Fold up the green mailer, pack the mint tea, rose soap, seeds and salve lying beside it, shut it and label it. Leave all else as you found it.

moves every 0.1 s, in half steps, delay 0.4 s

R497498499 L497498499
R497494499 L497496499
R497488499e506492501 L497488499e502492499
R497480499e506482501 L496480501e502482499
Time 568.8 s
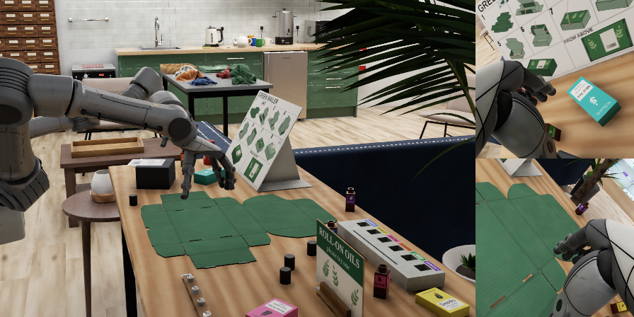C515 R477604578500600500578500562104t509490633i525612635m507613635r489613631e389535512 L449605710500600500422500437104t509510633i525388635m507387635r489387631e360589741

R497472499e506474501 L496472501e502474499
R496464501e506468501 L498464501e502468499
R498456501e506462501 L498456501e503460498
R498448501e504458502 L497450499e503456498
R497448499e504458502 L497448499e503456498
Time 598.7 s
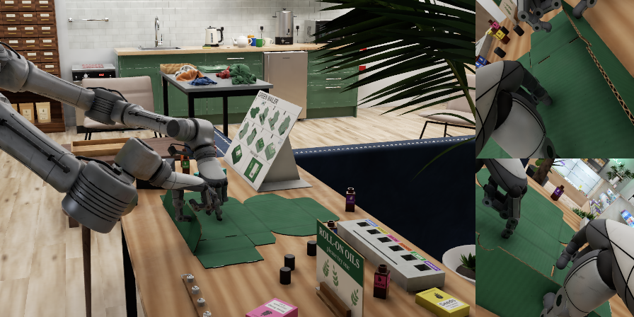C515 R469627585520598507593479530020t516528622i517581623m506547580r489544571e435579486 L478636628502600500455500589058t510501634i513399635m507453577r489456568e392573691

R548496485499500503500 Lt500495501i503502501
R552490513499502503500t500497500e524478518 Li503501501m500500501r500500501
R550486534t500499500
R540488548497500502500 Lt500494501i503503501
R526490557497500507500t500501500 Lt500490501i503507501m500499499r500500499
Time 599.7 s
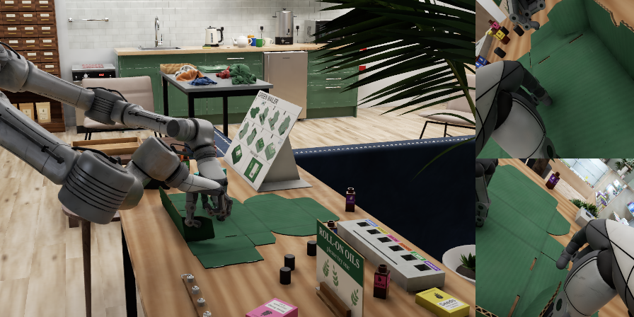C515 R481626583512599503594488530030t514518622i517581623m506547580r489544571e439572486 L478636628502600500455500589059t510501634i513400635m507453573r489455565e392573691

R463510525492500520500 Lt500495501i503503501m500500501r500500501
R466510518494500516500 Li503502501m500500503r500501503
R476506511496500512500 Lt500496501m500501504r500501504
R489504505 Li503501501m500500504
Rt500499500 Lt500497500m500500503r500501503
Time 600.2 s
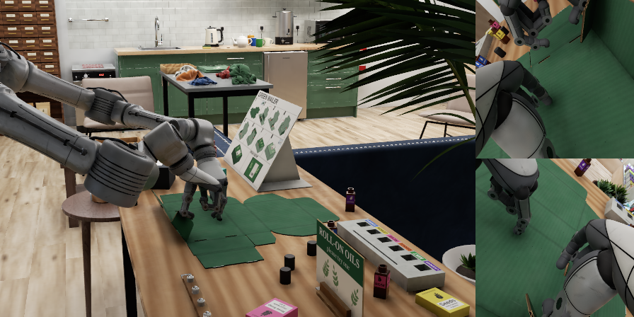C515 R472629594489599496594512531027t515521622i517581623m506547580r489544571e444570499 L478636628502600500455501589059t510501633i513399635m507452570r489454562e392573691

Lm500500502
Lt500494501i503503501
R502486499t500499500 Lt500495501i503502501
R500452500 Lt500496501
R509432496500504500500t500499500e517458500 Li503501500
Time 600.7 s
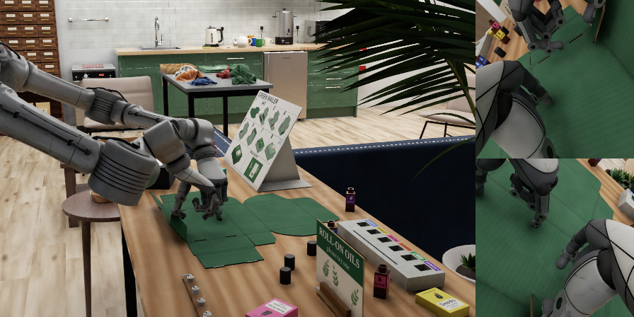C515 R469629595484599494594517531027t515521622i517581623m506547580r489544571e445571501 L478636628502600500455501589059t510501633i513399635m507453576r489456568e392573691

R532442483499514503500 Lt500495501i503502501
R556462469499524503500 Li503503501r500500499
R574486460499530503500 Lt500496501i503502501m500500499
R582500454499534503500 Lt500495501i503503501
R582506454499536503500 Lt500493501i503505501
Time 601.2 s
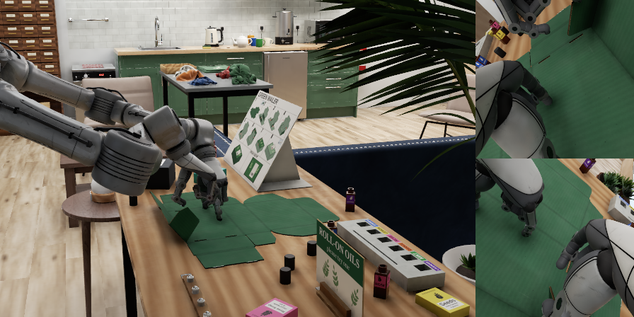C515 R472618594483599495595517526028t515520622i517581623m506547580r489544571e447564500 L478636628502600500455500589059t510501634i513399635m507453576r489456568e392572691

R577512460499536503500 Lt500491501i503506501m500500498r500499498
R569520470499536503500 Lt500490501i503507501m500500497r500499497
R559528480499536503500e503508527 Lt500490501m500500497
R552536487499536503500e502510532 Lt500491500i503506501m500500497r500499497
R545544491501534504500e501516538 Lt500492500i503505501m500499498
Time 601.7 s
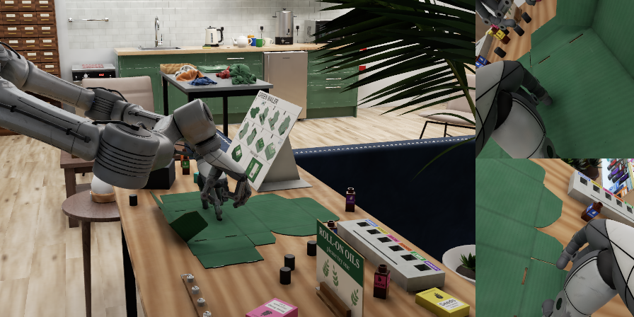C515 R493617582479598501598521495028t515520622i517581623m506547580r489544571e448562498 L478636628502600500455501589059t510501634i513400635m507453575r489456566e392573691

R540552495501534504500 Lt500494501i503504501m500499500r500499500
R531556499501528502500 Lt500495501i503503501m500500502r500501502
R514556500500514500500 Lt500496501i503502501m500501503r500501503
R503548501 Li503501501m500501503r500501503
R501526502 Lm500500503
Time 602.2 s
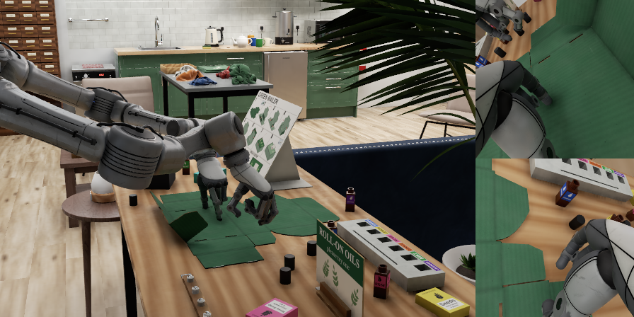C515 R506627578476597510589526463028t515520622i517581623m506547580r489544571e448565507 L478636628502600500455501589059t510501633i513399635m507452571r489454563e392572691

Lt500497501r500501502
Li503500501m500500502r500501502
Lt500497500m500500502
Lt500496500i503501500r500500502
Lt500492501i503506501m500500499r500499500
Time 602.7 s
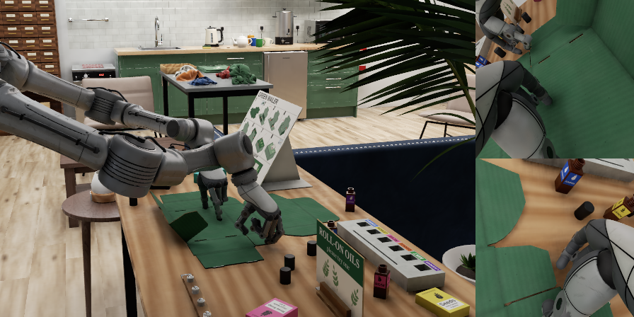C515 R509636578476596511587526457028t515520622i517581623m506547580r489544571e447570511 L478636628502600500455501589059t510501634i513399635m507453575r489456567e392572691

Lt500491501m500500497r500499497
R498500501 Lt500493501i503505501m500500497
Lt500494501i503503501m500500497r500500497
Lt500495501i503502501m500500499r500500499
Lt500496501m500500501r500500501
R501502502 Li503501501m500500502r500500502
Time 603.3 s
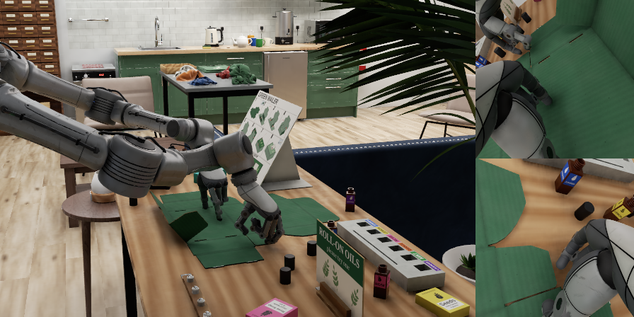C515 R508636578476597511587526457028t515520622i517581623m506547580r489544571e447570511 L478636628502600500455501589059t510501633i513399635m507453575r489456567e392572691

R503506501 Lt500497501m500500503r500500502
R504512502 Lt500497500r500501502
R500510507 Lt500496500m500500502
R497504514 Lt500494501i503504501m500500499
R495500518 Lt500495501i503503501r500499499
R493500522i500499501 Li503502501
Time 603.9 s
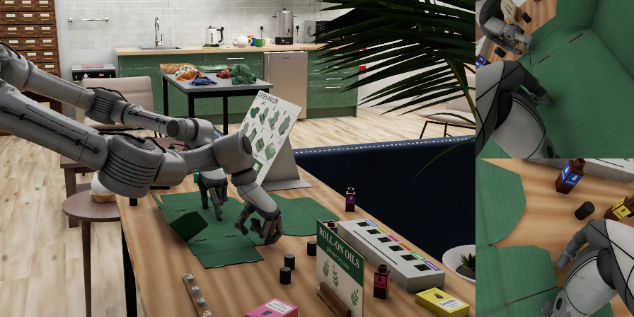C515 R509637579476597511587526458028t515520622i517581623m506547580r489544571e446570512 L478636628502600500455500589059t510501634i513399635m507453576r489456567e392572691

R495500521 Lt500496501i503501501
R496502519 Lm500500501
Ri501493499 Lt501495501r500501501
Ri501492499 Lt501491501i504504501m501500500r500501500
Ri501491499 Lt501486501i504509501m500500497r500499497
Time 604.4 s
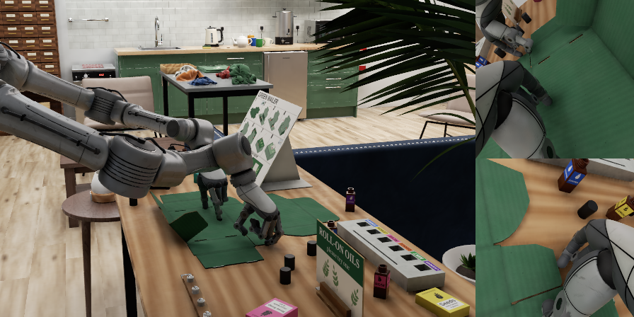C515 R508637580477597510586525456030t515520622i516586624m506547580r489544571e446571514 L478636628502600500455501589059t510502634i513400635m507453575r489456567e392573691

R497498514i502490499 Lt501486501r500500497
R497492514i502489498 Lt501487501i504508501m500500497r500499497
R497482517i502487498 Lt501490501i504505501m500500497r500499497
R496474519i502486497 Lt501492501i504504501
R493470526i503484497 Lt501493501i504502501m500499499r500499500
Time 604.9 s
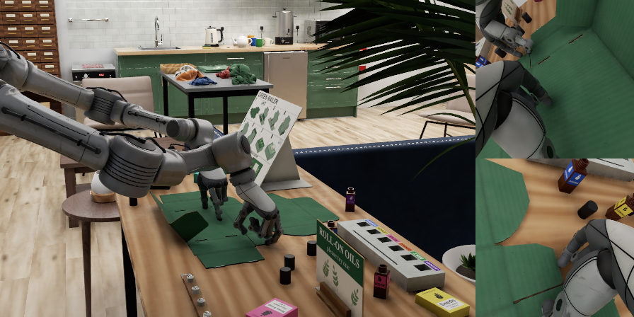C515 R508637581477597510586525456031t515520622i515587625m506547580r489544571e446571514 L478636628502600500454501589059t510502634i513401635m507453574r489455565e392573691

R491466533i503484496 Lt501494501i504501501m500500501r500501502
R488466537503496501500i503482496 Lm500500503r500501503
R487472538i503482496 Lt501495501i504500501m500501504r500501503
R488486532i503483497 Lr500501503
Ri502488498 Lt500496501i503499501m500500503r500501503
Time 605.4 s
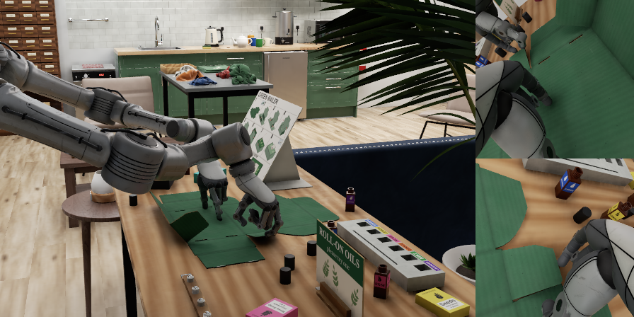C515 R507630583477597510586525455031t515520622i516587624m506547580r489544571e448568514 L478636628502600500454501589060t510502633i513401635m507452571r489454563e391573691

Ri501493500
Ri500500501 Lt500497500m500500502r500500502
Ri499503502 Lt500494501i503503501r500500501
Ri499505502 Lt501490501i504508501m500500498r500499498
R500502500499490498500i499506502 Lt501490501i504507501m500500497r500500497
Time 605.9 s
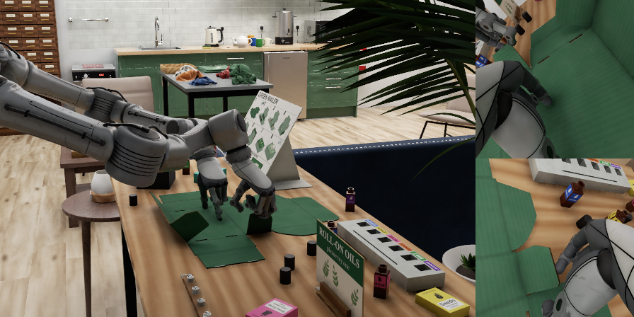C515 R505625588477597511587526457022t515520622i519569620m506547580r489544571e448567517 L478636628502600500454500589058t510501634i513399635m507453576r489456568e392573691

R497504499499476496500i499506501 Lt501491501i504506501m500500497r500500497
R494504499499468496500i499505501 Lt501492501i504504501m500500497r500500497
R493504500498466494500i499504500 Lt500494501i503503501m500499498r500499498
R494504499500466493500i499503500 Lt500495501i503502501m500499500r500499500
R494506499501466494500 Lm500500502r500500502
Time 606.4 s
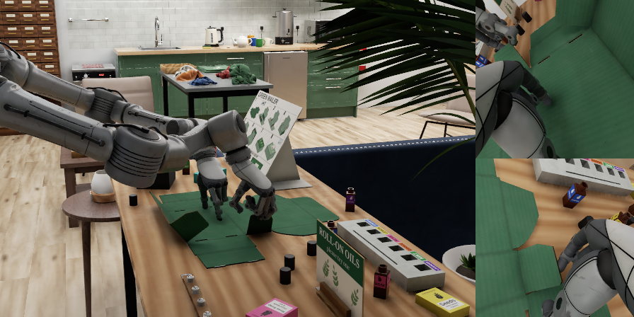C515 R505626588477597509590524465026t515520622i517577623m506547580r489544571e448567515 L478636628502600500454501589059t510501634i513400635m507453574r489456566e392573691

R493506497499466496500e499492474 Li504501501
R494506499498466494500 Lt501496500i504500501m500501503r500501502
R490500514501466497500 Lr500501502
R485492534501466504500 Lm500500502r500500502
R484494547498470508500 Lt500497501m500500502r500500502
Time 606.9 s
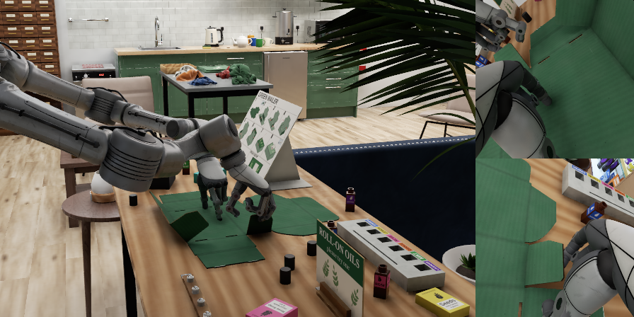C515 R503627587482598501598518496029t515520622i516582624m506547580r489544571e448566507 L478636628502600500454501589059t510502634i513400635m507453574r489456566e392573691

R482504553498476511500
R486516551497482514500i500499499
R488528547497486514500i500498499 Lr500500501
R491532537496490512500
R492532524497496509500i500499500
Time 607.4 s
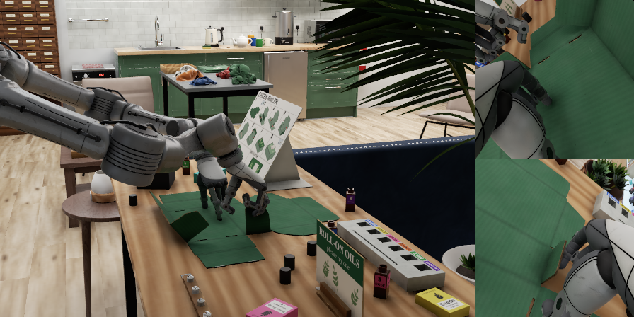C515 R499626596479598494594522524029t515520622i516583624m506547580r489544571e449564511 L478636628502600500454501589059t510502633i513400635m507453578r489456569e391573691

R497526514497500507500 Lt500496500
R499518506499500506500 Lr500500499
R499510503i500500501
hold
Ri499501501
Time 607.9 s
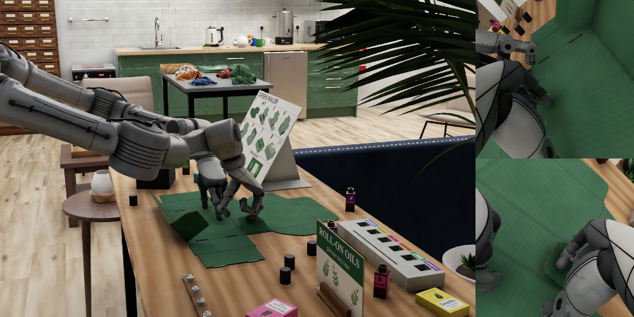C515 R497634604469594489589533530028t515520622i517580623m506547580r489544571e449566523 L478636628502600500454501589059t510502634i513400635m507453578r489456570e392573691

Lt500497501
Ri499502501 Lr500500501
R504484488499502498500e505486487
R510454469501504494500e512472461
R520444443503510493500
R526458420503522493500
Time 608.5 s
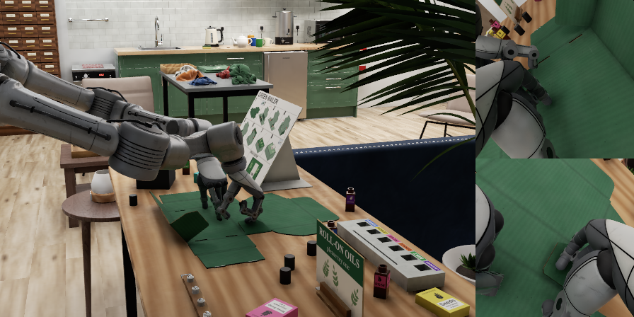C515 R496635605468594489589534530028t515520622i517580623m506547580r489544571e449566524 L478636628502600500454501589059t510501633i513400635m507453578r489456569e391573691

R520478412503530493500i500500499
R510494414501534494500
R499502419499536498500
R487508424498536501500e485504445
R483512427498536501500e483504446
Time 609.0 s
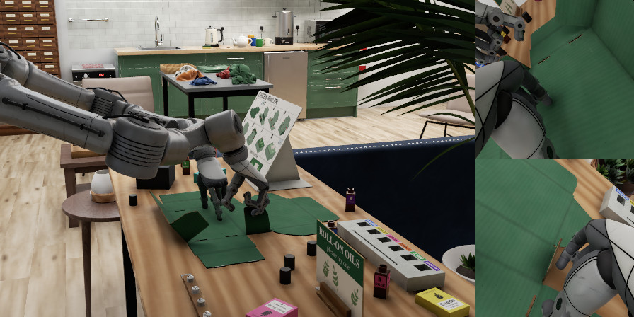C515 R501624588474596495595527517028t515520622i516582624m506547580r489544571e449561506 L478636628502600500454501589059t510502634i513400635m507453578r489456570e391573692

R481512429498534501500e481508450
R481512429498534501500e478508450
R480512427498536501500e478506452
R481518433499534503500
R484528441499530503500
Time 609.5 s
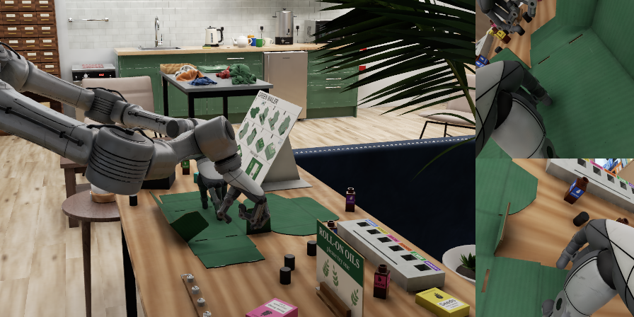C515 R498625567475597504595525484028t515520622i516582623m506547580r489544571e444563490 L478636628502600500454501589059t510502634i513400635m507453578r489456570e391573691

R489540462498520501500
R496548483
R499540498 Lr500500499
hold
hold
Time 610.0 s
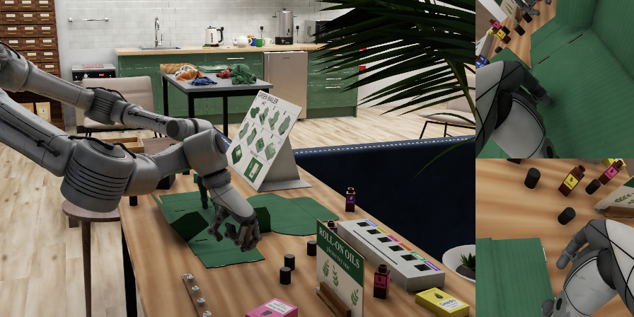C515 R493632551477597511587526458028t515520622i516582623m506547580r489544571e438567479 L478636628502600500454501589059t510502634i513400635m507453578r489456570e391573691

hold
Lm500500499
R502502503
R504510507
R502514511500498500500
R500508514
R495504518
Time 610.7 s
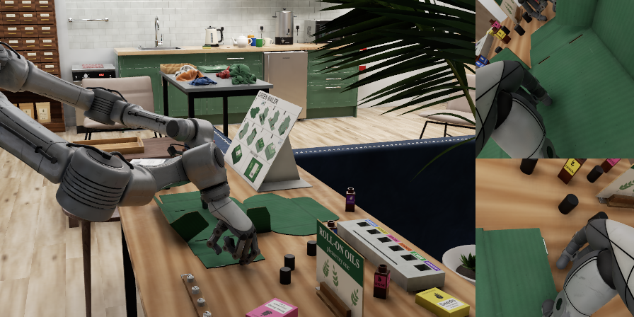C515 R493637551477597511587526457028t515520622i516582623m506547580r489544571e437569480 L478636628502600500454501589059t510502634i513400635m507453578r489456569e391573691

R493502519i500501501
R493502522
Ri500498501
R498504516 Lt501495501
Ri501495501 Li504500501
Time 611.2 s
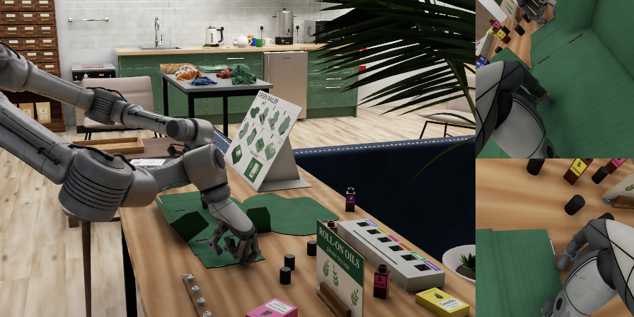C515 R493638553477597510587525458029t515520622i516582623m506547580r489544571e438571482 L478636628502600500454501589059t510502634i513400635m507453577r489456569e391573691

Ri501494501 Lt501494501i504501501m500500499r500500499
R498504516i501493500
R498498516i501492500 Lt501492501i504503501m500499498r500500498
R497488517 Lt501491501i504504501m500500497r500499497
R497478521i502490499 Lt501490501m500500497
R496470527i502488498 Lt501491501m500500497r500499498
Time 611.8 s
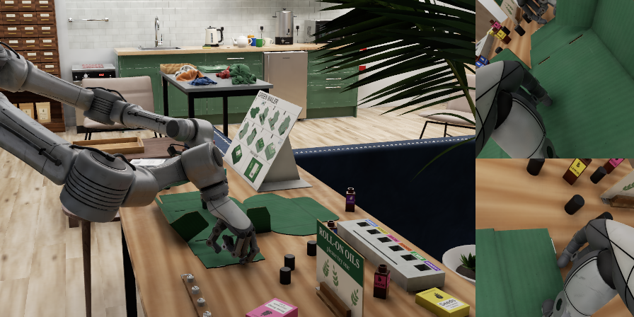C515 R492637554478597510586525456030t515520622i516585624m506547580r489544571e438571483 L478636628502600500454501589059t510502634i513401635m507453576r489456568e391573691

R493464533i502487497 Lt501492501i504502501
R490464538i503485497 Lt501493501i504501501m500500501
R489466544i503484496 Lt501494501i504500501r500501501
R487470545i503482496 Lm500500503r500501502
R489488534i503483496 Lt501495501i504499501r500501503
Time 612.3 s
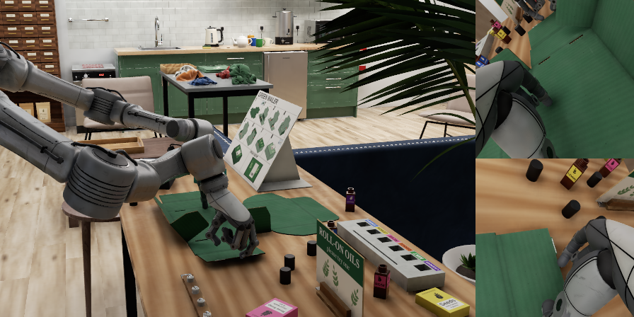C515 R492631556477597510586525455031t515520622i515588625m506547580r489544571e439569483 L478636628502600500454501589060t510503633i513401635m507453572r489455565e391573692

Lm500500502
Ri501492500 Lt500495501i503501501
Ri500499501 Lt500492501i503505501
R501502494501498502500i500501501 Lt501488501i504509501m500500497r500499497
R501510466500492500500i499503501 Lt501486501i504510501
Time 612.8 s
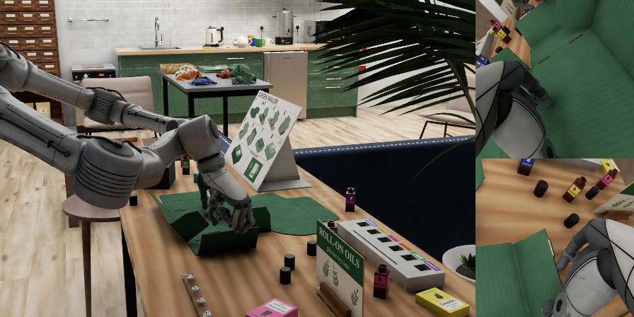C515 R490625563477597510587525457024t515520622i518572620m506547580r489544571e442567487 L478636628502600500454501589059t510501634i513400636m507453575r489456567e391573691

R498522436502486499500i499504501 Lt501486501m500500497r500500497
R481542429505484497500i499505501 Lt501488501i504508501m500500497r500499497
R464556440510482493500i499505501 Lt501491501i504506501m500500497
R460550459513480491500i499504501e448510429 Lt501492501i504504501m500499498
R467534479516478492500i500503500 Lt501493501i504502501m500499501r500500501
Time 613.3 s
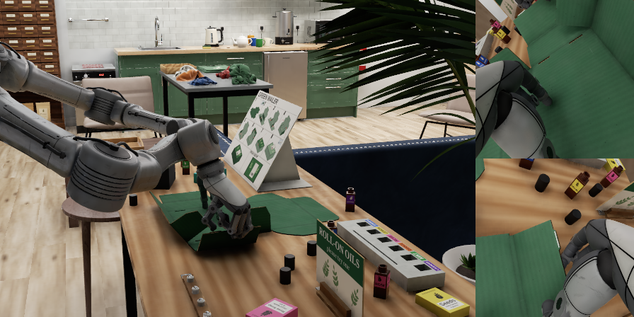C515 R489627555476597510589526463025t515520622i517575622m506547580r489544571e438567479 L478636628502600500454501589059t510502633i513400635m507453573r489455565e391573691

R473518503519478492500i500502500 Lt501494501i504501501m500500503r500501502
R482504524522478493500 Lt501495501m500501504r500501503
R483500536523478494500 Li504500501m500501504r500501503
R484500540523478494500 Lt501496501m500500503r500501503
R479504548522474497500m500500501 Lm500500502r500501503
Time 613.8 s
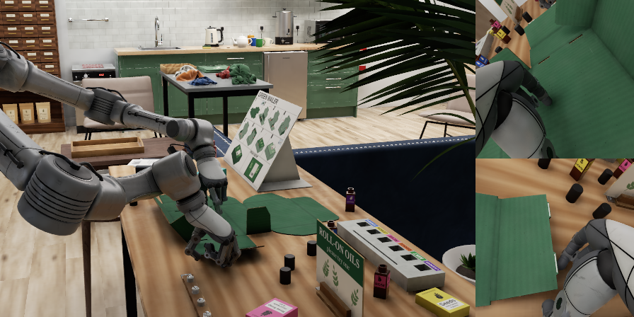C515 R480638546481597518596522484028t515520622i517581623m506547580r489544571e426569462 L478636628502600500454501589060t510502633i513400635m507452572r489455564e391573691

R475510560519470499500 Lm500500502
R479512562513470498500 Lt501491501i504499500
R478512563507470500500m500500506 Lt501492501i503496500
R487496545499474498500m500500503e526486517 Li503495500
R493474526496478498500m500500501e529468512 Li503496501
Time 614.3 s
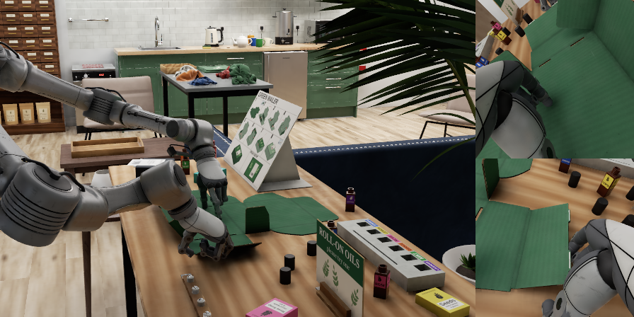C515 R477636554481593532598517509028t515520622i516582623m507546575r489544571e421570458 L478636628503600499454502589060t509506633i513405636m507453576r489456568e391573692

R493466519492478498500i500499500
R493462519487478499500m500500499 Lt501495501
R492464524484476498500 Li503495500m500500501r500500501
R492470524482474498500
R496470515483476497500
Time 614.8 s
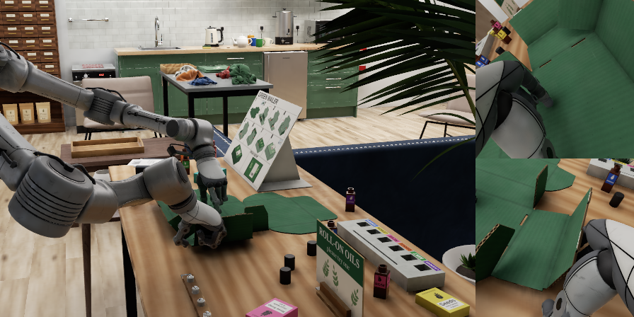C515 R473633565476593527594515531028t515520622i516582623m507547581r489544571e426567462 L478636629502600499454502589059t510504633i513404636m507453577r489456568e391573692

R501468504486480497500
R503466498486482497500
R502464496485482496500
R503462498488484496500
R505462497488484496500
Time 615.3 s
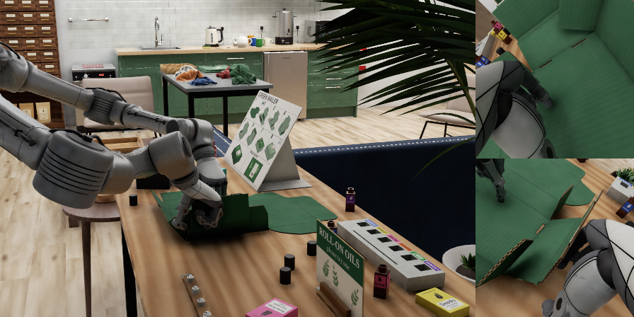C515 R472624567476597509586517547028t515520622i517581623m507547580r489544571e434557467 L478636629502600499454502589059t510505633i514405635m507453578r489456569e391573692

R505460497488484496500 Lr500500501
R504456499489482495500
R503444508491476497500
R501436516490470499500
R502450528494468499500e521456524
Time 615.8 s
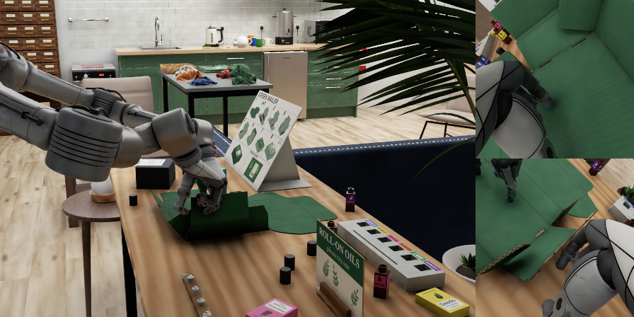C515 R473613565479598494579520558028t515520622i517581623m507547580r489544571e438548468 L478636629502600499454502589059t510505633i514405635m507453578r489457570e391573692

R503470537501468497500i500501500 L492530498
R506490544505468497500 L496492501502500506500
R505502547508468497500 L499448503502496503500
R501508548508468497500 L502406506503492501500
R496506548509468496500 L491400508500486500500t500501500i500499500m500500502r500500501e497450528
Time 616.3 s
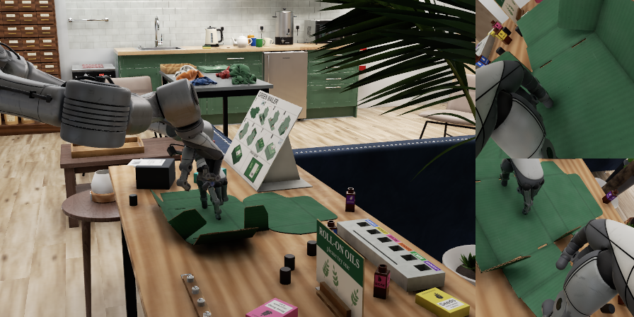C515 R473600571486598484561521576028t515520622i517581623m507547580r489544571e443537473 L478636629502600499454502589059t510504633i513404635m507453578r489456570e391573692

R498506547509470496500 L481434511499478498500t500501500
R498506530506484498500 L484474508499484498500i500499500
hold
R499502498502500499500
hold
